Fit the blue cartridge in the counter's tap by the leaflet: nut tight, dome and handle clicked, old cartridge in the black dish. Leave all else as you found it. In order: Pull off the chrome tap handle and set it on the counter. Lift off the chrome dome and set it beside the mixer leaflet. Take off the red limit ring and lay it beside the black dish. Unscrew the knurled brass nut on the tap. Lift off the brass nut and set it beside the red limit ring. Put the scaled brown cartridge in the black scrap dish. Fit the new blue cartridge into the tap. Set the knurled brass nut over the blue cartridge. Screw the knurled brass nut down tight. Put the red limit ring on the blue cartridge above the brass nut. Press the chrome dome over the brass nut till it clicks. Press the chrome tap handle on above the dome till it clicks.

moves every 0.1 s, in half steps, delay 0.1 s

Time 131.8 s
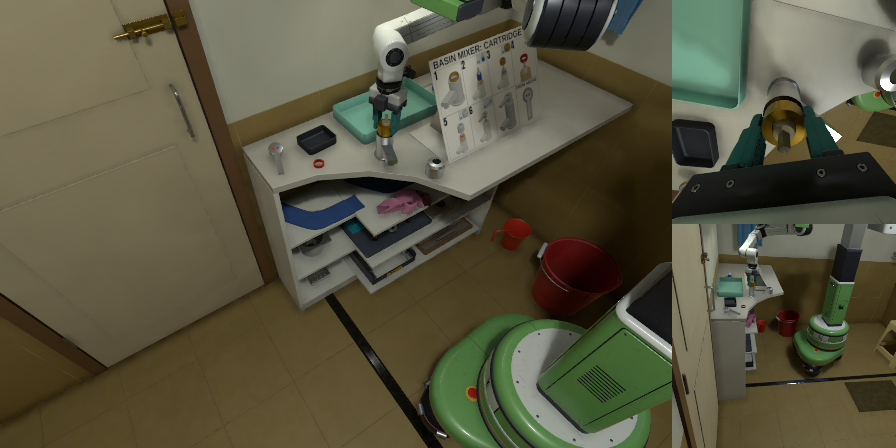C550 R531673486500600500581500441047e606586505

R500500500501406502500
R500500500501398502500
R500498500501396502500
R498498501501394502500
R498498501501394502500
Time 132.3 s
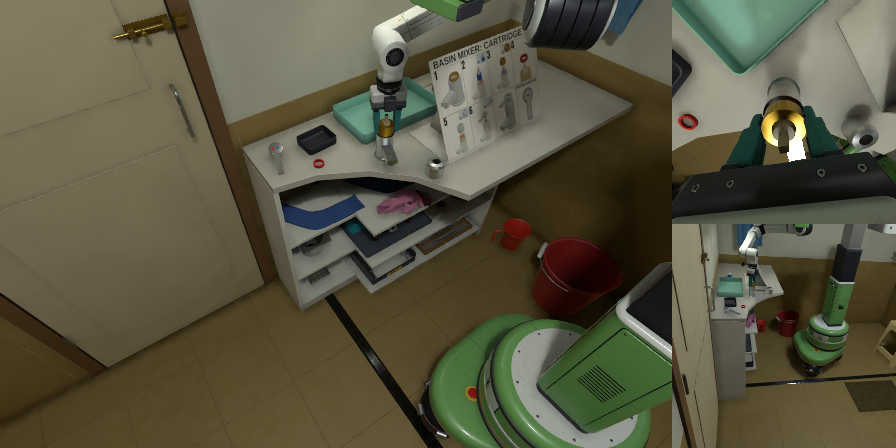C550 R531673486501600500599499517047e602579507

R498498501501396502500
R497498500500396503500
R497498500500396503500
R497498500500396503500
R497498500500396503500
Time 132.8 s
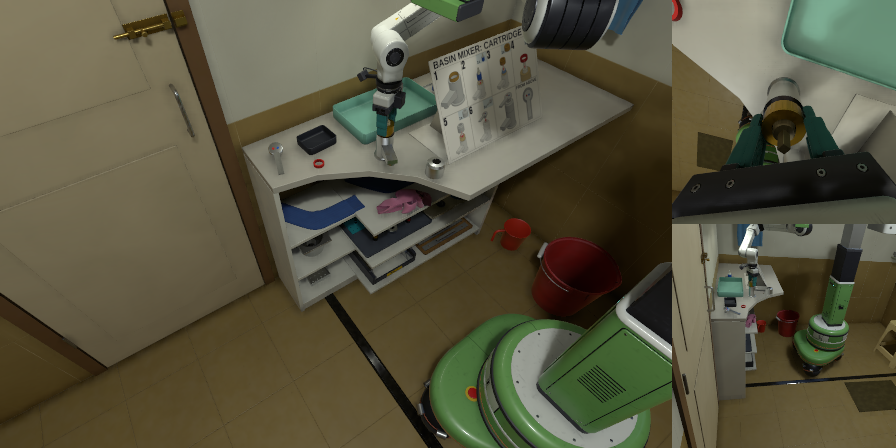C550 R531673486501600500542499591047e598572508

R497498500500396503500e497484503
R497498500500394503500
R496498498500394503500
R497496497500396503500
R497496497498396501500
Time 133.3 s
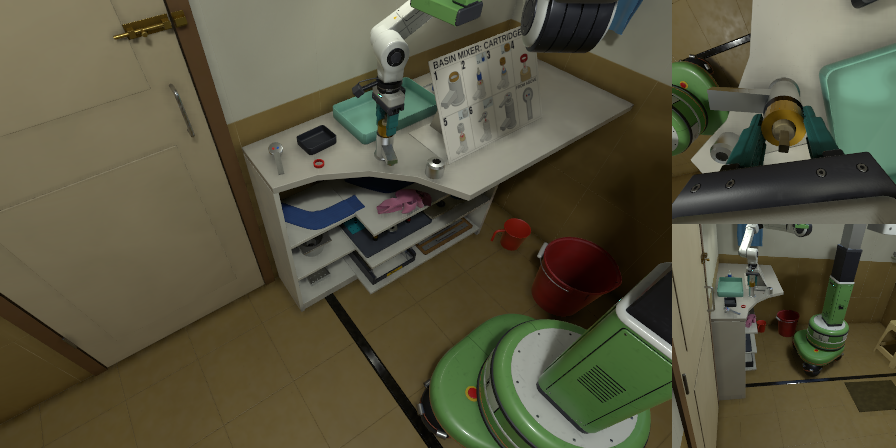C550 R531673486501600501449500586047e595567508

R497496497498396501500
R497496497498396501500
R497496497498396501500
R497496497498394501500
R497496497498394501500
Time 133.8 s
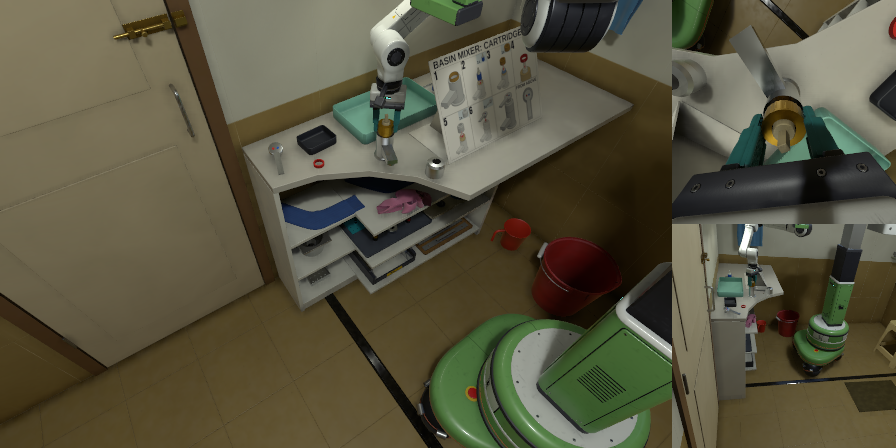C550 R531673487500600500400500508047e592563508

R499496496498396501500
R499496496498396501500
R500496497498422501500
R500496497500464500500
R500498497500492500500
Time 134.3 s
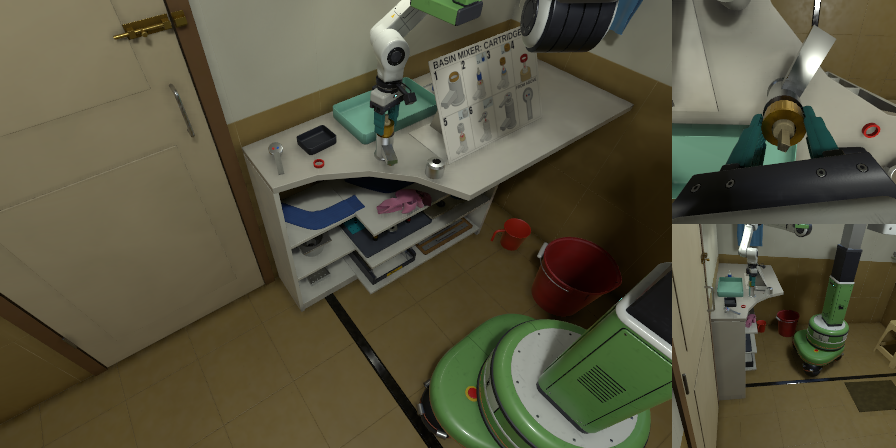C550 R531672486500600500432500427047e590560508

hold
hold
R500488500
R502470499
R500450500
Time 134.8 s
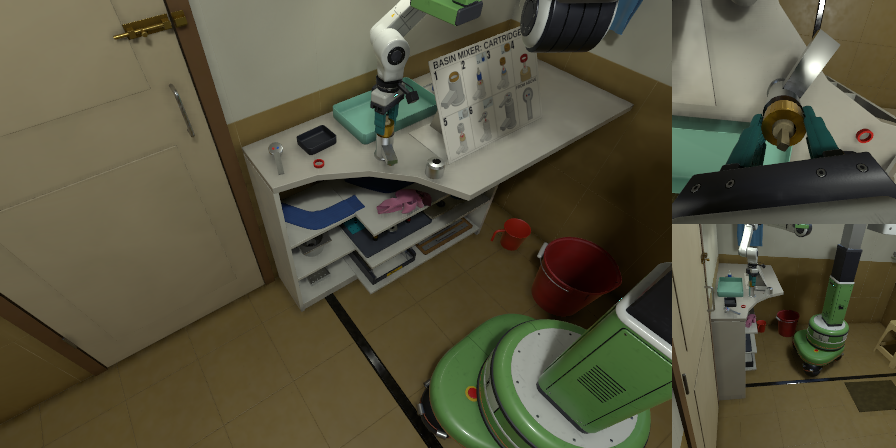C550 R531671486500600500435500424047e590560508

R500438500
R491434502500502500500
R477438503500506500500
R450456505500516500500
R423482506500530500500
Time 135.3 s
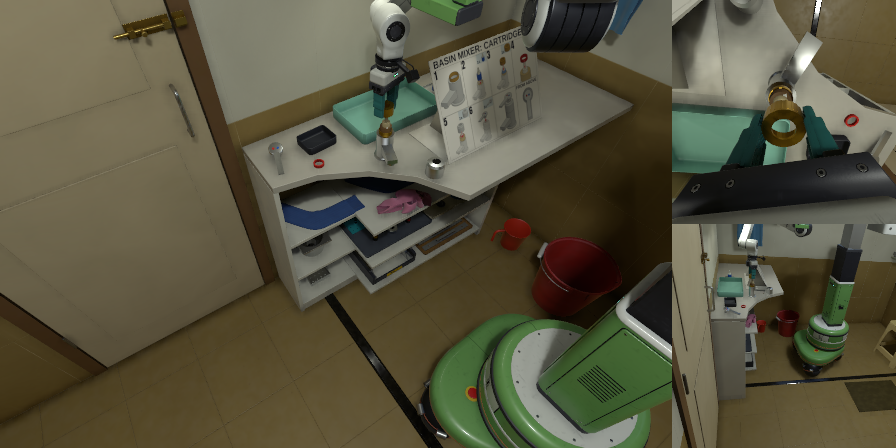C550 R528656486500600500433500426047e592549507

R411512508500540500500
R411534508500546500500
R424554508500546500500
R440570505500546500500
R458582503500544503500
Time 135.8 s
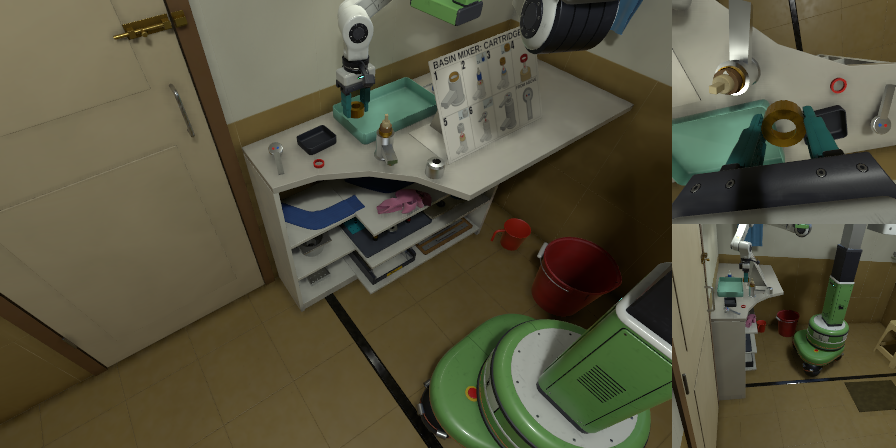C550 R507660488501600500411500454047e574557506

R474586503501542502500
R487588503501534502500
R493586501500524500500
R497582500500512500500e490568490
R500574500e500570490
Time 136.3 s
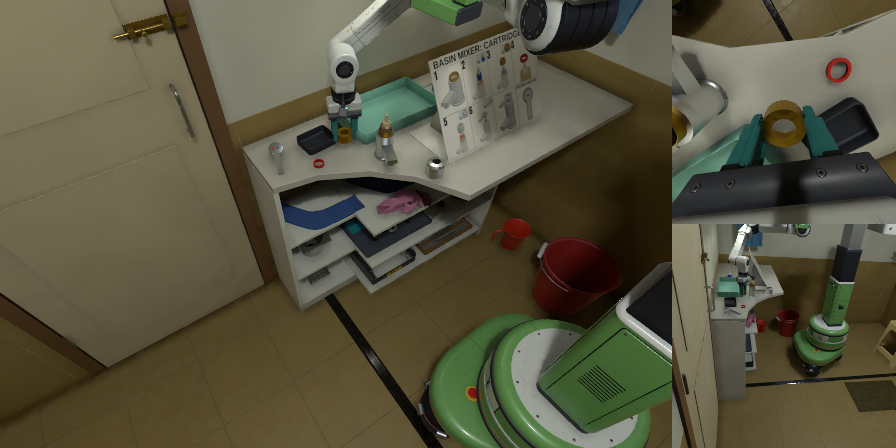C550 R500683489500600500401500486047e564574504

R500556500e504552492
R500534500
R500514500
hold
hold
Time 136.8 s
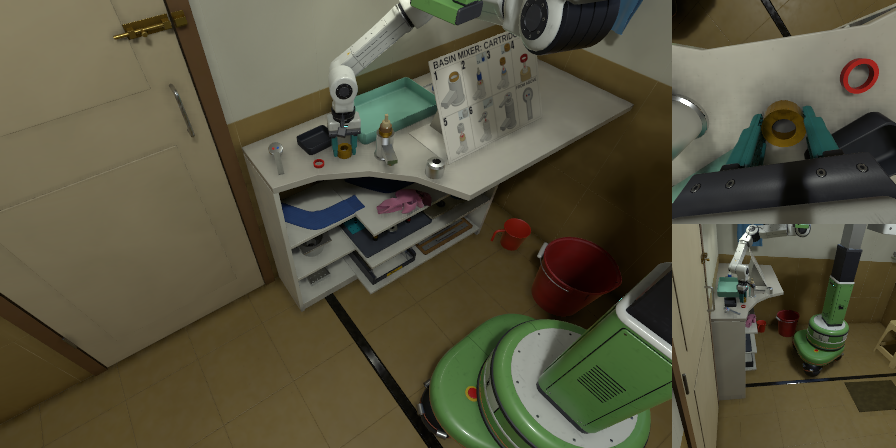C550 R500696489500600500401500488047e563586502

R500502500500500500512
hold
hold
hold
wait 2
R502494499
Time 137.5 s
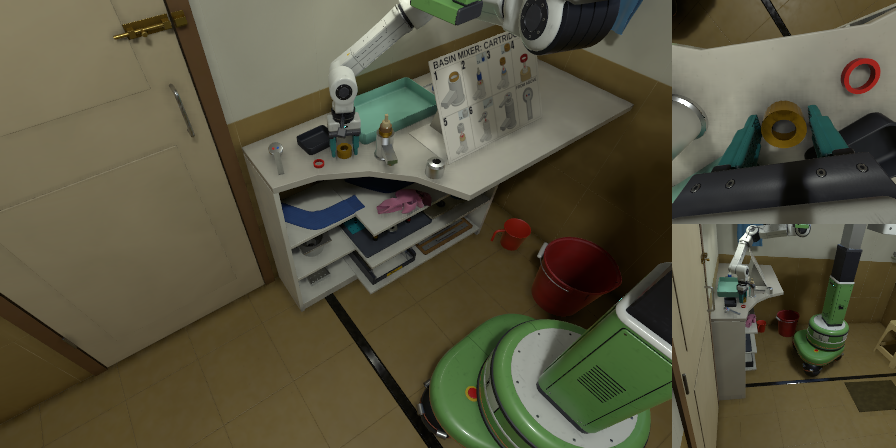C550 R500696489500600500401500488059e563586502

R502474499
R500450500
R501424502501502502500
R506408501
R514400499503500500500
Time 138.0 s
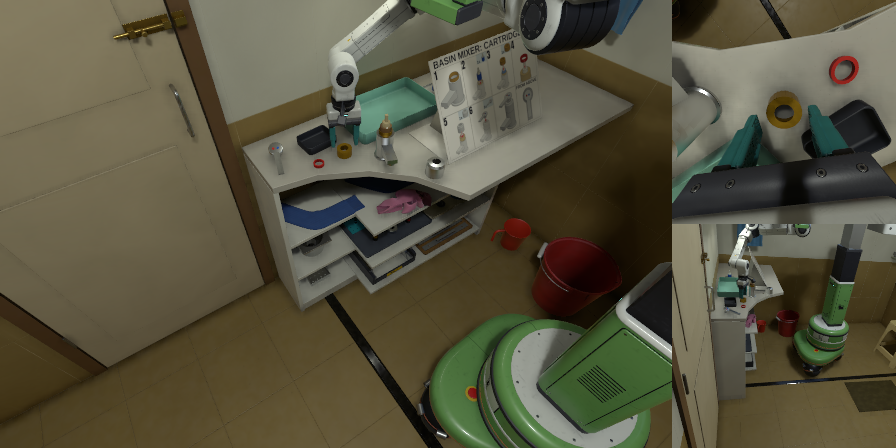C550 R500684489499600501401499489059e565579504

R522402498506500501500
R534406498507500499500
R549414497506500501500
R566430493506500501500
R581448491504500499500
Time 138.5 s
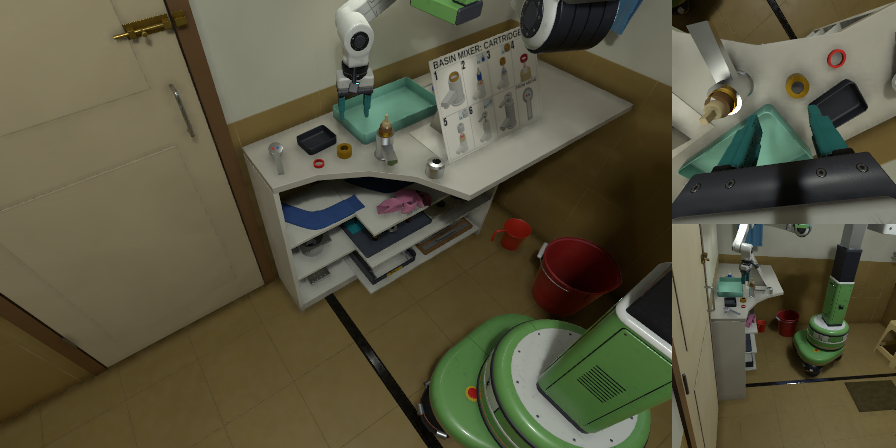C550 R509659488498600506401499489059e574557506

R588470491504500499500
R586496492504500499500
R566526493
R540548496
R519552498500500500500
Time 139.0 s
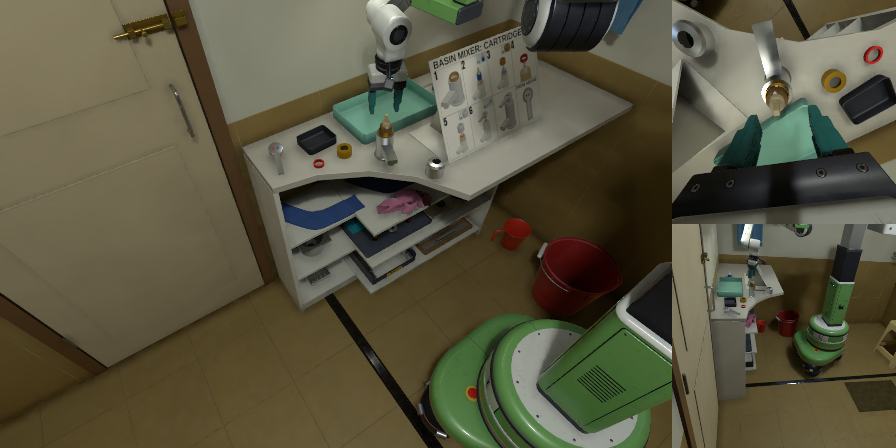C550 R529658487499600509401500489059e590548506

R506542498
R499522498
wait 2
R500498500500500500460
R500498500500500500460
R500500500500500500460
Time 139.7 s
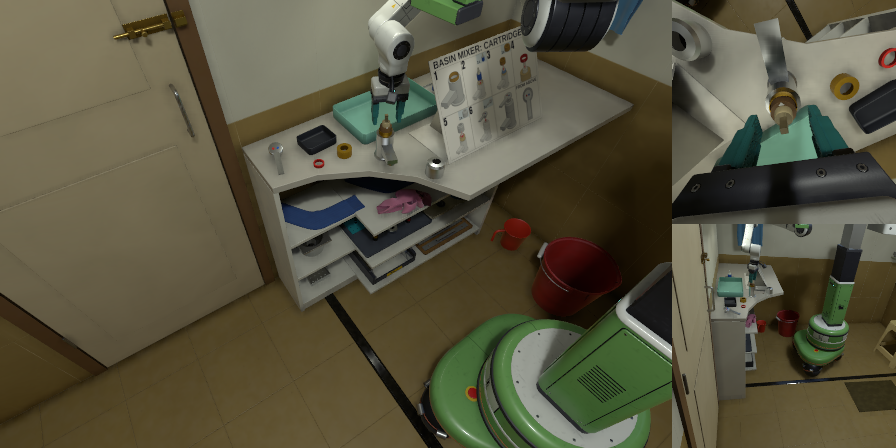C550 R531665486498600509401500488059e589554507

hold
hold
R500498500500500500460
R500498500500500500460
hold
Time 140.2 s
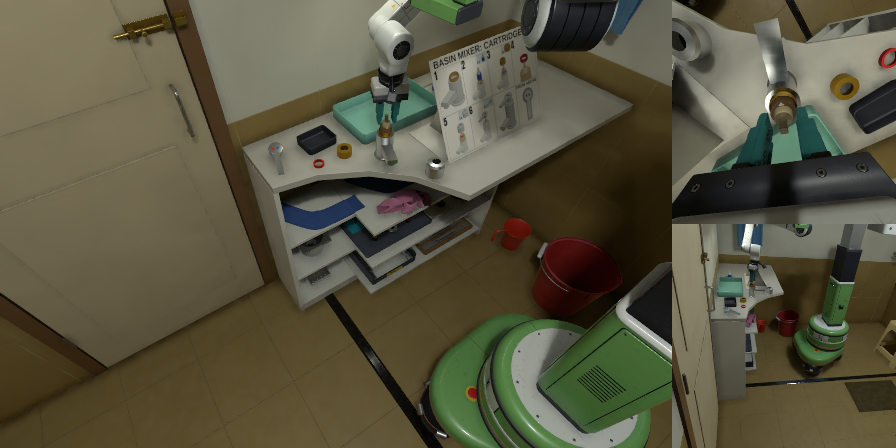C550 R531665486498600509401500488028e589554507

hold
hold
hold
hold
hold
R500488500
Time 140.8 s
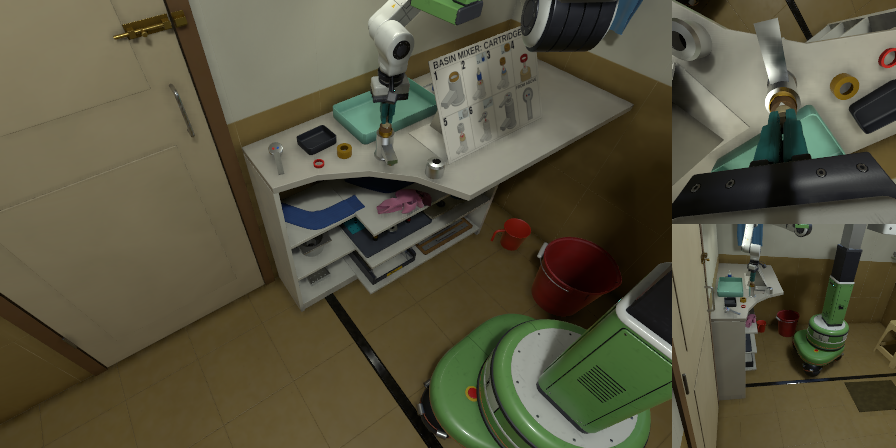C550 R531665486499600509401500488008e589554507

R500472500
R496454501
R485444504
R462450513
R437470520
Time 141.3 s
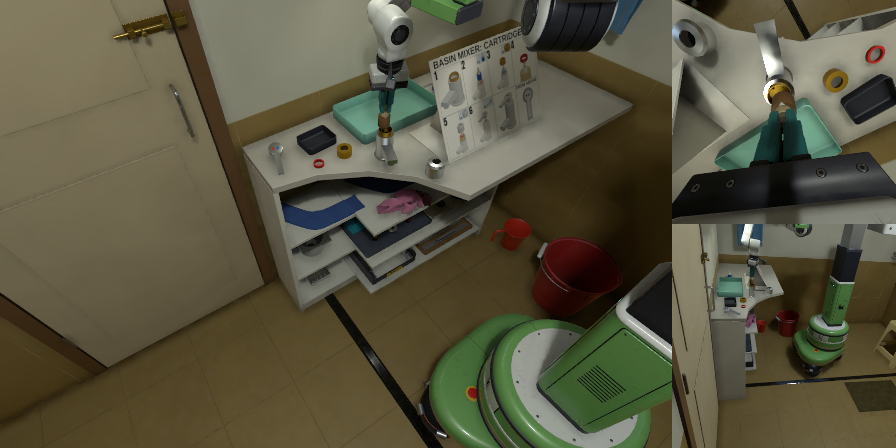C550 R528655487499600509401500489008e590548506

R416488527
R406496530
R403500532
R403500532
R403502532
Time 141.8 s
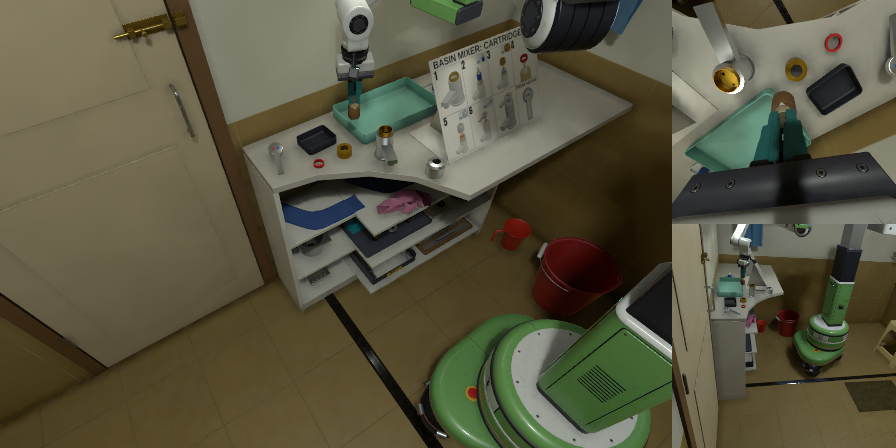C550 R505653495499600509401500489008e576551506

R404504531
R412518528
R422538527503500500500
R440558521
R462572513
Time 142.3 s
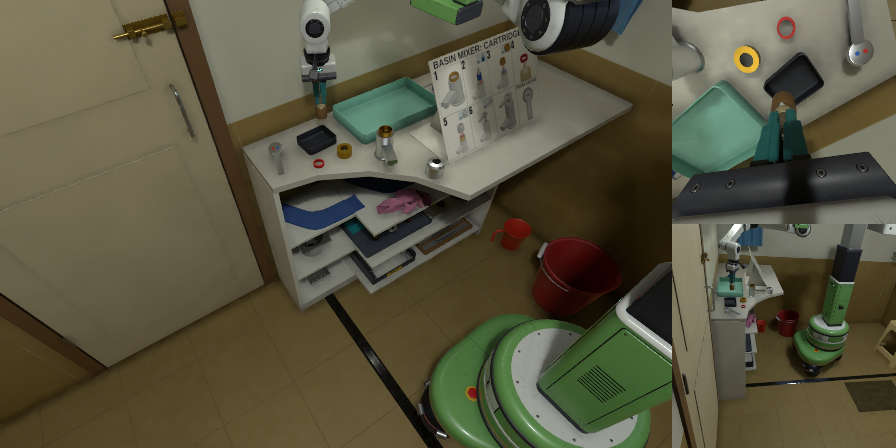C550 R481659502499600509401500489008e557562502

R481570508
R493556503
R498534501
hold
hold
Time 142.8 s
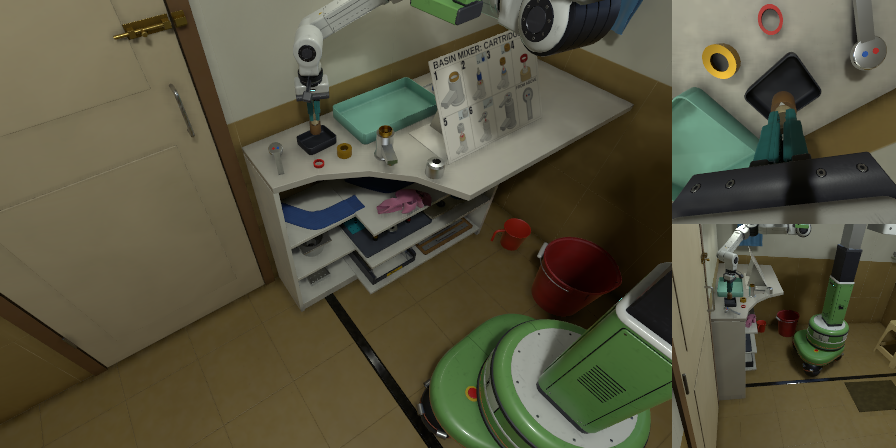C550 R477673504499599510401500488008e550574499

hold
R502500499
hold
R502500499
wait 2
R502514499
R502530499
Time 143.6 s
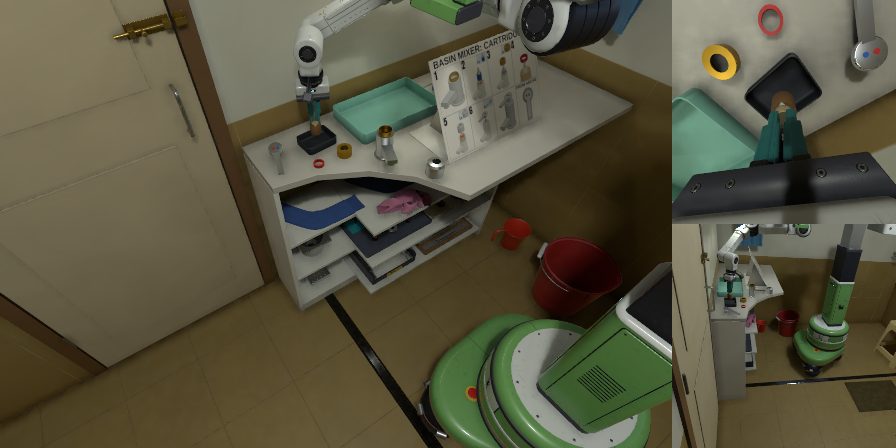C550 R477673503499599510401500489008e550574499

R500538500
R500534500
R500526500
R500516500
R501508502
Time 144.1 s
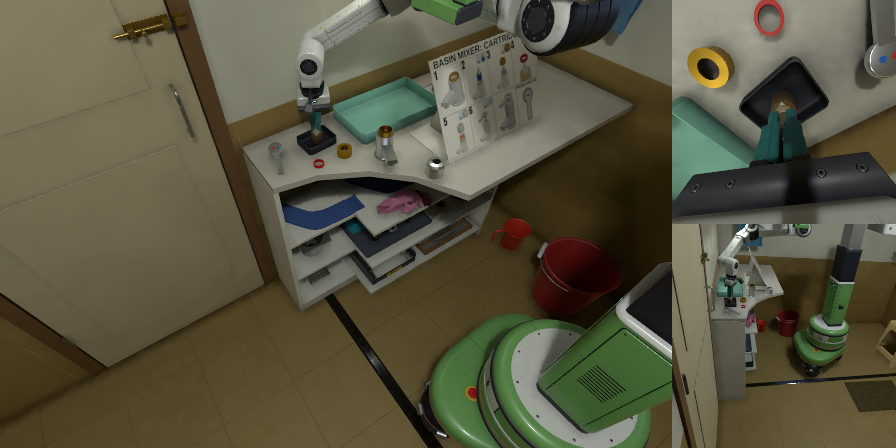C550 R478682503499599510401500489008e549580497

hold
hold
R500500500
hold
hold
hold
R500500500500500500528
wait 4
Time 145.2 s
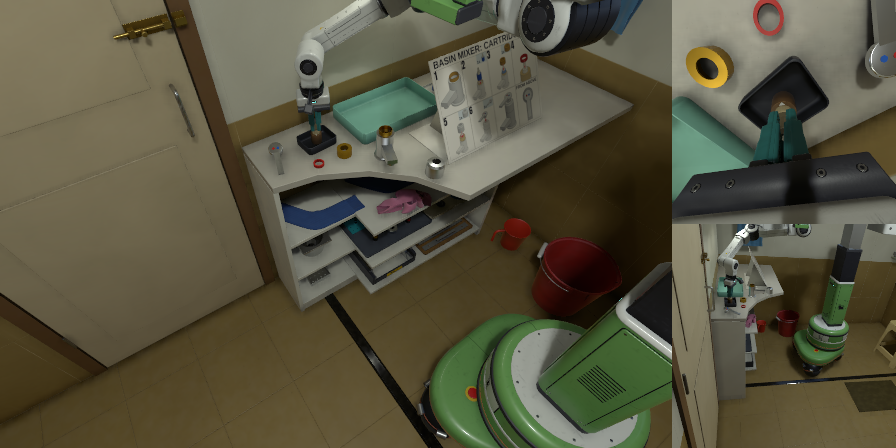C550 R477682503499600510401500489013e549581497

hold
hold
hold
R500490500
R502468499
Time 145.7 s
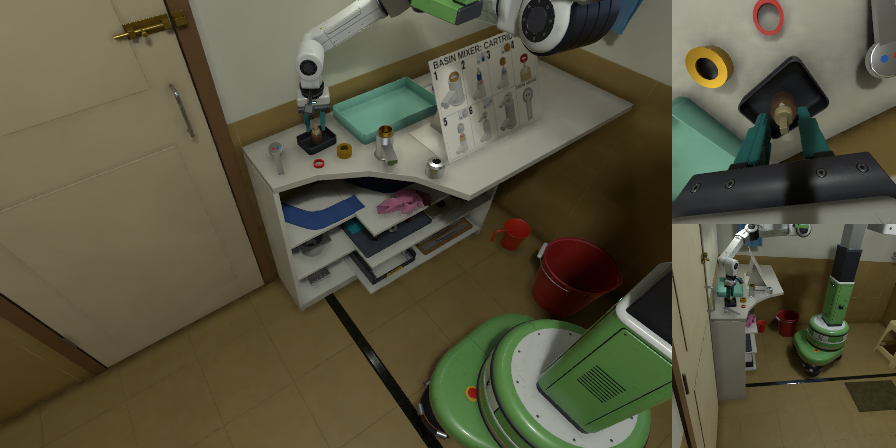C550 R477682503499600510401500488036e549581497

R510446502501502502500
R526430513501510502500
R549436522500526500500
R575462532497548500500
R590486538497566500500
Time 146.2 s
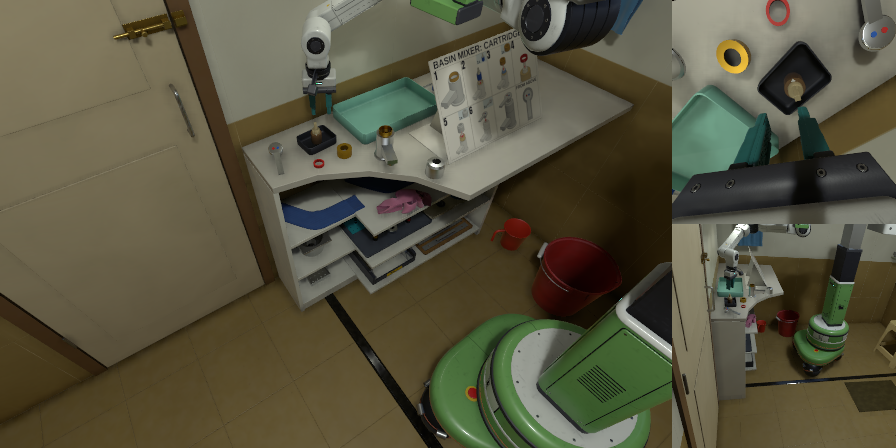C550 R485668507500599510400499502036e556570501

R589496536497580500500
R579498534497586500500
R575500532497588500500
R574500531498588501500
R572500529498588501500
